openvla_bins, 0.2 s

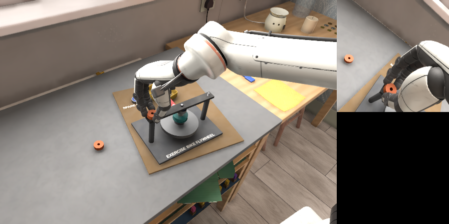R -44 2 704, -8 71 70, -65 -57 50, 16, tips 23 47 176, 35 84 178, 8 86 177, -15 61 80, -31 60 72. Base. Camera 641, 7 -71 -70

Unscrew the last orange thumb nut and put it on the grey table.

128 128 128 128 128 128 4 127 126 129 128 128 128 128 129 129 128 128 128 128 128 128 128 128 128
